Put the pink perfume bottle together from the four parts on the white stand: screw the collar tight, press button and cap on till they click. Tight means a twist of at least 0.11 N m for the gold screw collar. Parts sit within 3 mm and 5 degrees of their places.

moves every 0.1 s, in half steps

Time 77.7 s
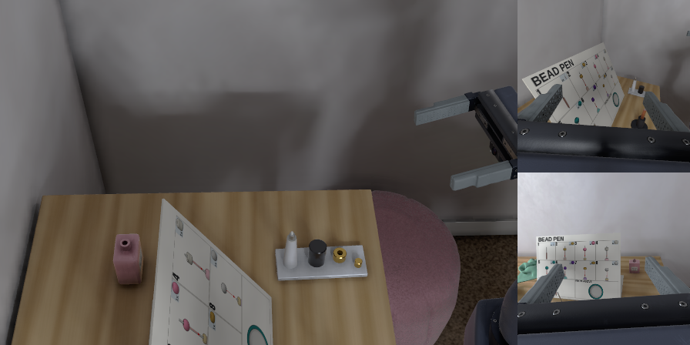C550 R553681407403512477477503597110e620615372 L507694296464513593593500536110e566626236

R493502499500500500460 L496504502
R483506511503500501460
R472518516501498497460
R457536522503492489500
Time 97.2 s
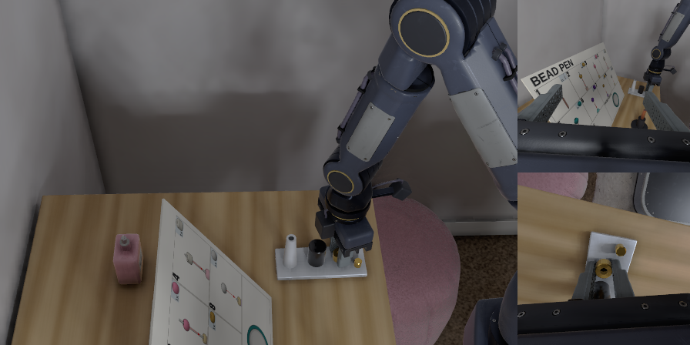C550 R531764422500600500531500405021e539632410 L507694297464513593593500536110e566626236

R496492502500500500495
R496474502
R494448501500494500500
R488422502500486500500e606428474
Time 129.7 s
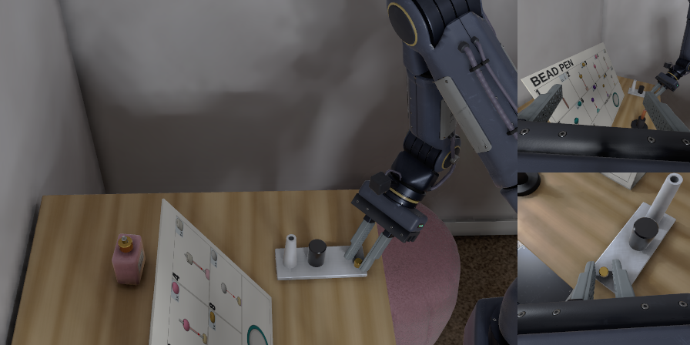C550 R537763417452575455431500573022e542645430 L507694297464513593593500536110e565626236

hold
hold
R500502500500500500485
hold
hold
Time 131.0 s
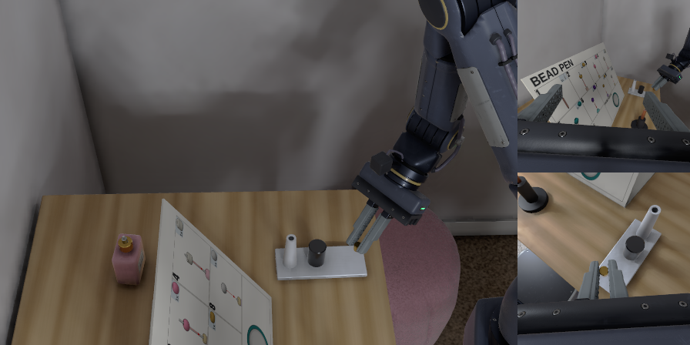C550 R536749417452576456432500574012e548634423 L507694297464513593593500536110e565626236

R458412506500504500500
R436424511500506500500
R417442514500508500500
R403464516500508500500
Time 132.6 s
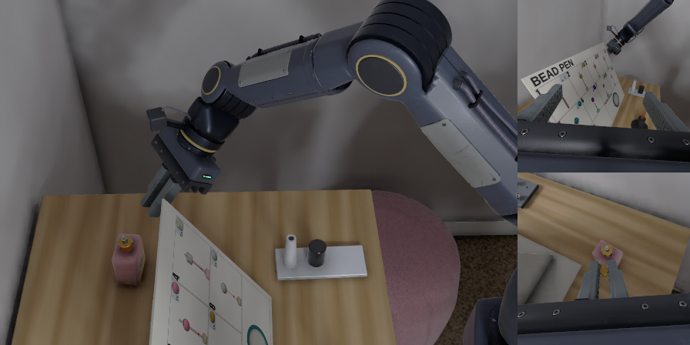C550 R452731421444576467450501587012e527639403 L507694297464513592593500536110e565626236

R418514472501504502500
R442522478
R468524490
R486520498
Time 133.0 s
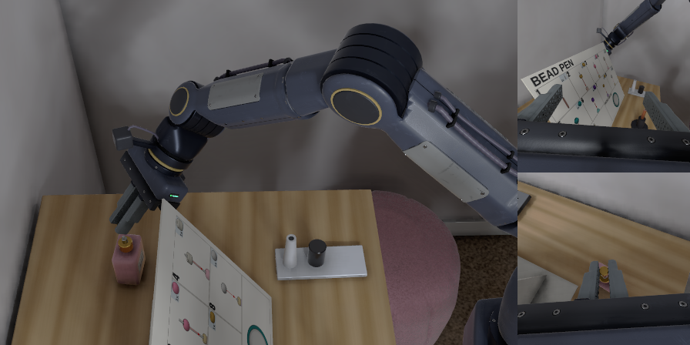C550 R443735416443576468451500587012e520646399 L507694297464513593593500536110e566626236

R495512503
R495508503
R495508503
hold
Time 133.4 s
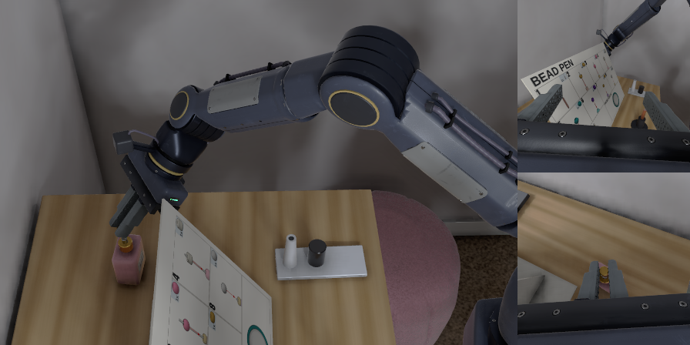C550 R442736416443575468451500587012e520647399 L507694297464513593593500536110e566626236

R496504505
hold
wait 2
R495512503
R495520503
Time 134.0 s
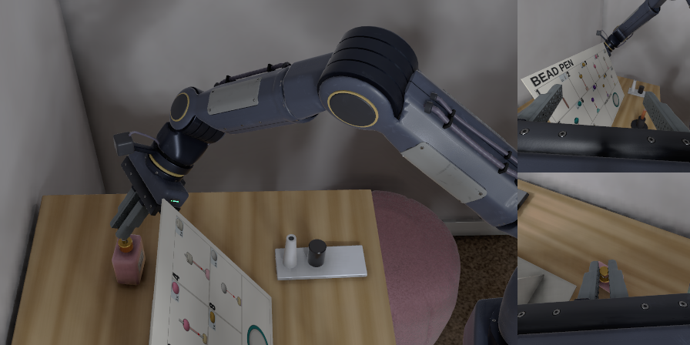C550 R443737416443576468451500587012e519647400 L507694297464513593593500536110e566626236

R495522503
R495518503
R495516503
R495520503
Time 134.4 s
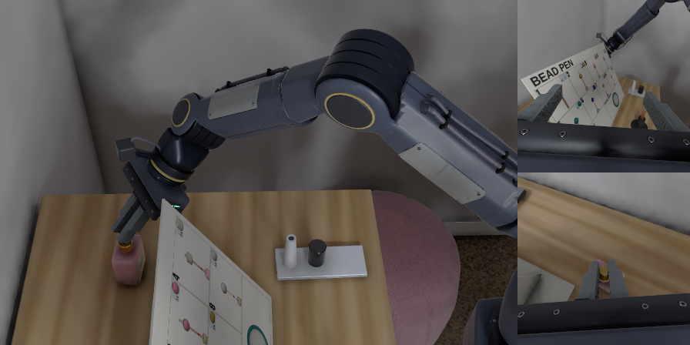C550 R443740416442575468451499587012e518649401 L507694297464513593593500536110e566626236

R495522503
R495522503
hold
R495520503
hold
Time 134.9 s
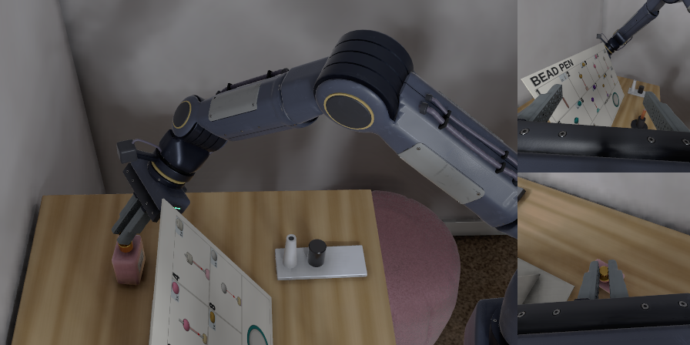C550 R443741416442575468451499587012e518650401 L507694297464513593593500536110e565626236

hold
R495512503
R495506503500502496515
R495504503501500497512
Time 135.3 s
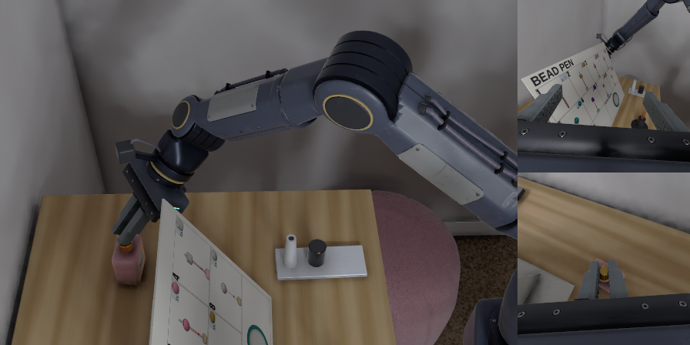C550 R443741416443575468451500587012e518650401 L507694297464513593593500536110e565626236

hold
hold
hold
hold
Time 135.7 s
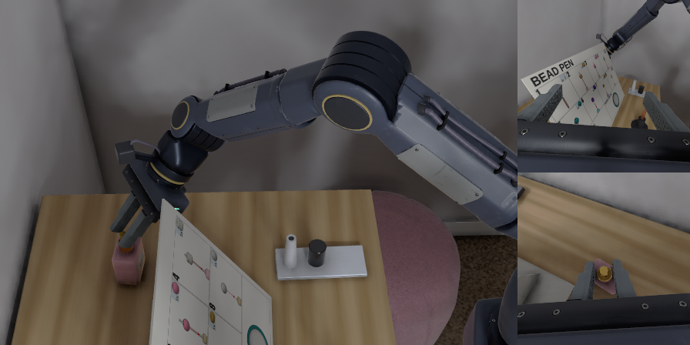C550 R443742416443576468451500587024e518650401 L507694297464513593593500536110e566626236

R496498505
R501484506
R510468511500500500522
R526456525
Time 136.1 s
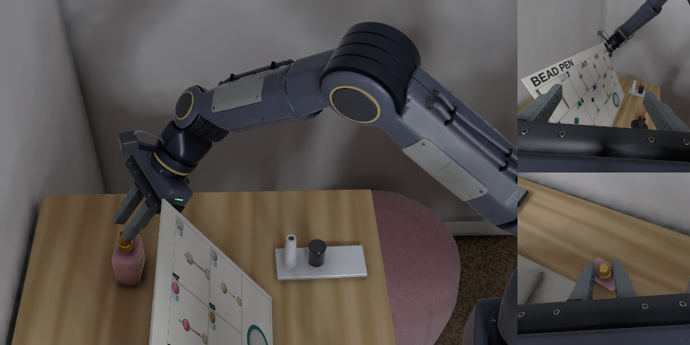C550 R445736418443575468451500587024e520647401 L507694297464513593593500536110e566626236

R541458540499500498500
R560474555499498498500
R576496560500496500500
R586508548500494500500e569446534
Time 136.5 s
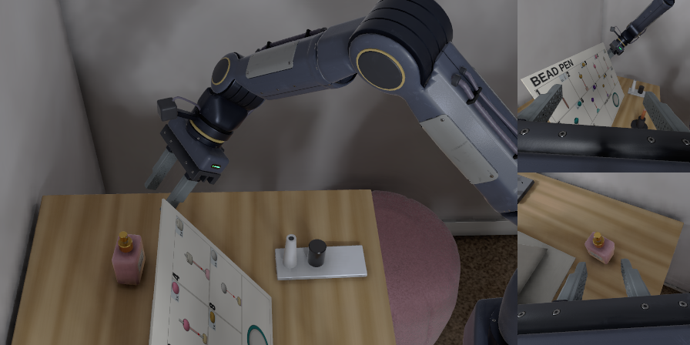C550 R457732427443575467450500587046e528640406 L507694297464513593593500536110e566626236

R594508535
R599508521499494498500
R600508511499494498500
R604508505500494500500
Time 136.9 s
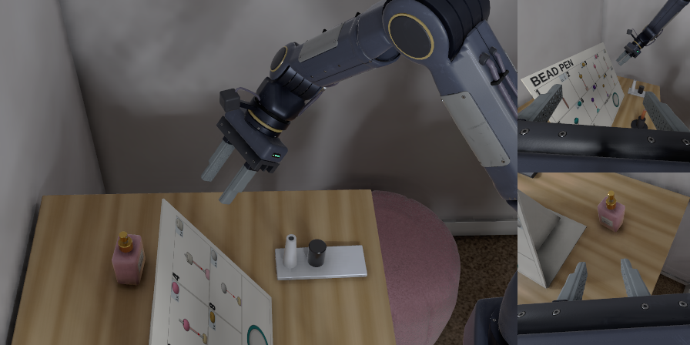C550 R483733433444575465446500584046e537634411 L507694297464513593593500536110e565626236

R601506500500494500500
R601506495501494497500
R602508492501494497500
R601508491499494498500
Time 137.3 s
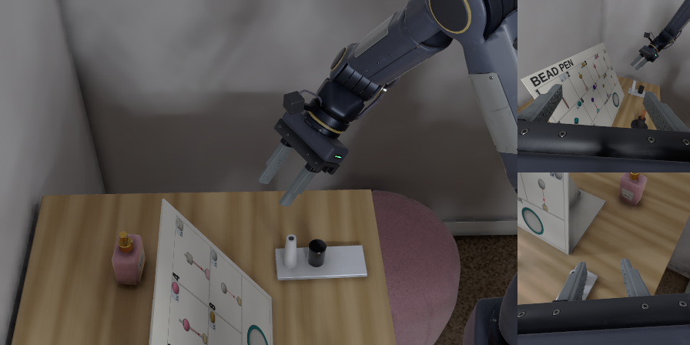C550 R506734431446575463443500582046e548627414 L507694297464513593593500536110e565626236

R602510488499494498500
R596512486
R587516485499496498500
R561522487
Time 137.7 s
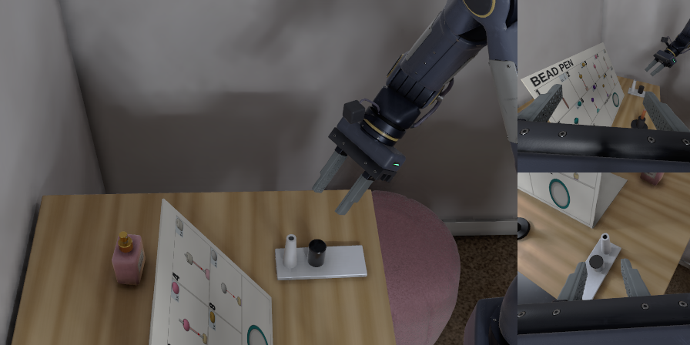C550 R526736428447575461441500580046e556624416 L507694297464513593593500536110e565626236

R533526490e514500511
R513524491
R500518496
hold
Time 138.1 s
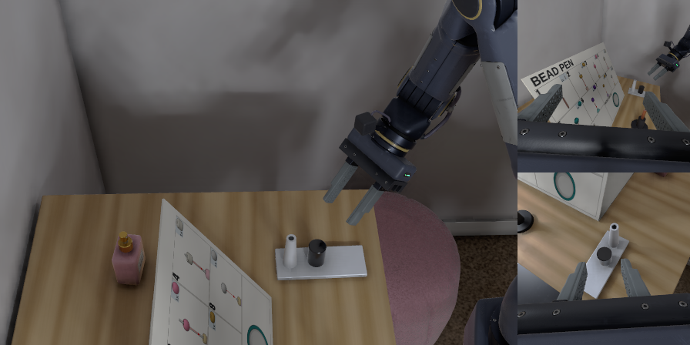C550 R529740427447575461440500580046e554626417 L507694297464513593593500536110e565626236

R496506502
hold
hold
R491516496
R483534489
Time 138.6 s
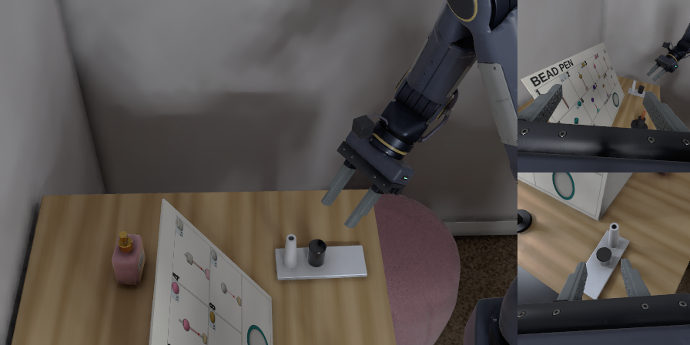C550 R528742426447575461440500580046e553627418 L507694297464513593593500536110e565626236

R476552483501500502500
R471562479
R469562480
R471558483
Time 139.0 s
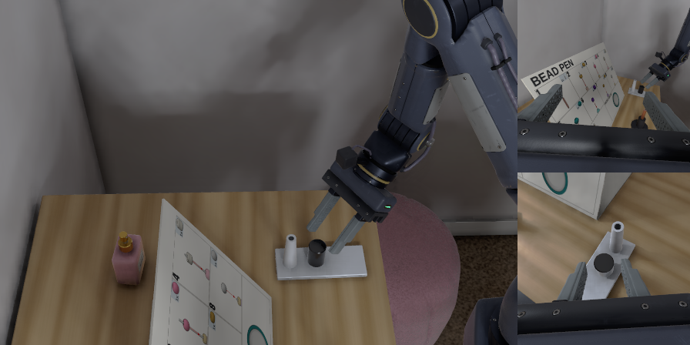C550 R522754421447575461440500580046e544636422 L507694297464513593593500536110e565626236

R479546486
R486530491
R492516497
hold
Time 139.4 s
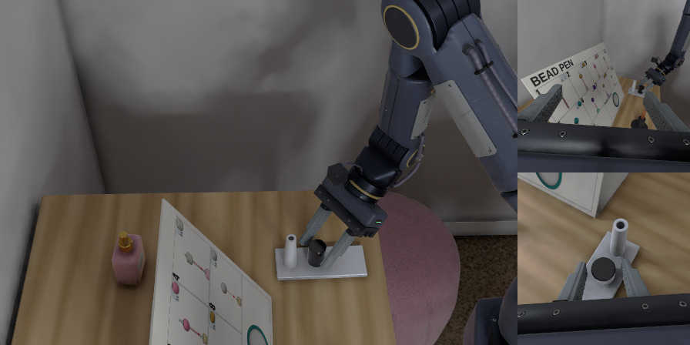C550 R520760420447575461440500580046e540642425 L507694297464513593593500536110e565626236

hold
hold
R498502501502498499474
hold
R498504501499500498500
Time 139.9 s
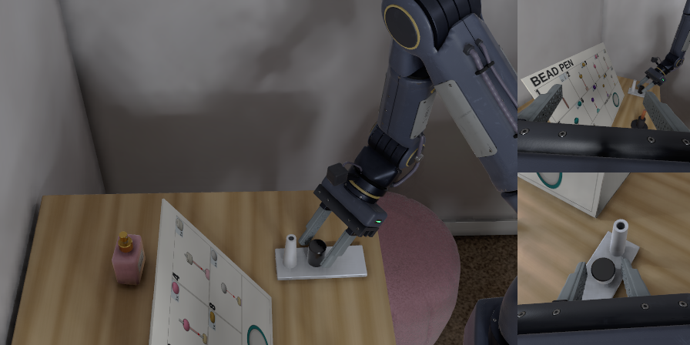C550 R520759420447575461440499580042e540641424 L507694297464513593593500536110e565626236

hold
hold
hold
R498492501
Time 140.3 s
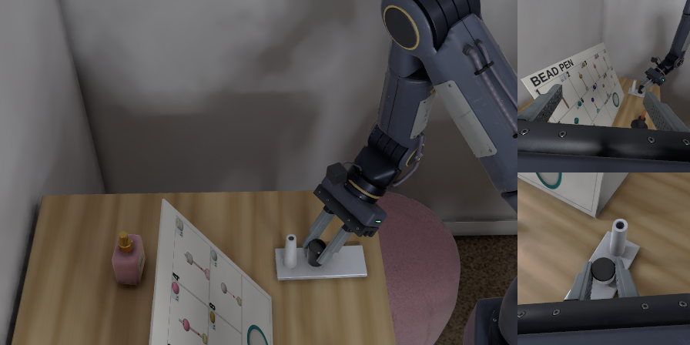C550 R520759420447575461440500580028e539642424 L507694297464513593593500536110e565626236

R498472501
R494444501
R488420502
R472410503500502500500
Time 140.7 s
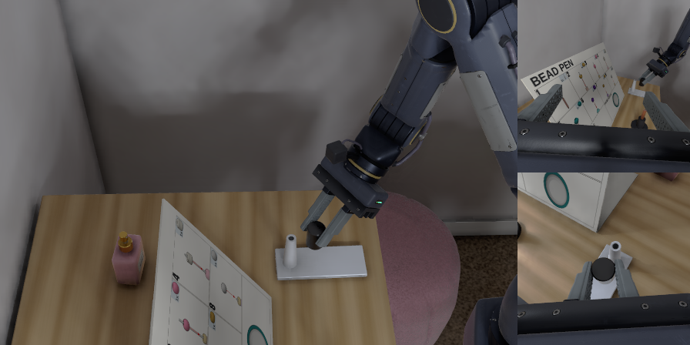C550 R518745420447575461440500580028e547631418 L507694297464513593593500536110e565626236

R454410506500504500500
R431426511500504500500
R412448516500504500500
R397470519500506500500
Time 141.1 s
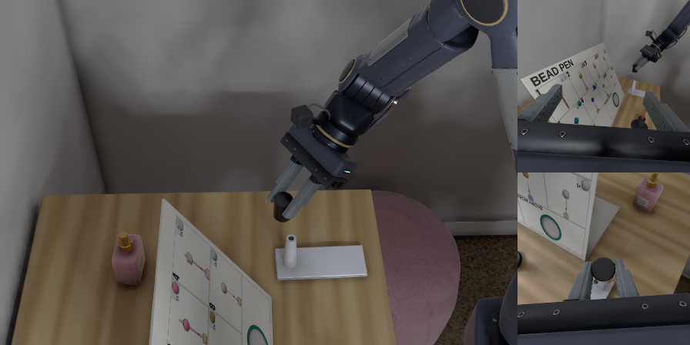C550 R505731422446575463443499582028e554622410 L507694297464513593593500536110e565626236

R390486518500506500500
R388496518500506500500e479506490
R387500516500506500500
R385502512501506502500
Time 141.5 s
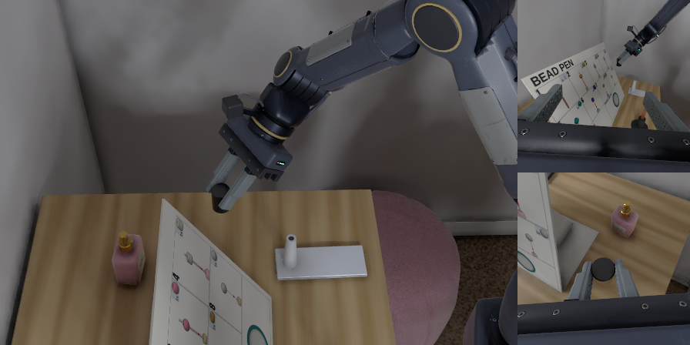C550 R478728425445575465446500584028e542628408 L507694297464513593593500536110e565626236

R387502509501506502500
R389500503501506502500
R386500493501506502500
R395502480500506500500
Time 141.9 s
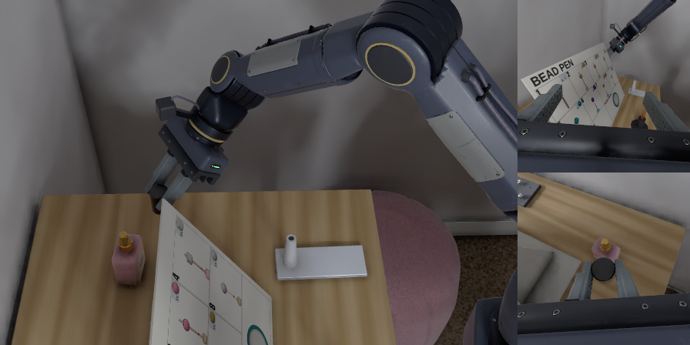C550 R455728423443575467449500586028e530637405 L507694297464513592593500536110e565626236

R406504463
R432512463501504502500
R461524477
R480526492
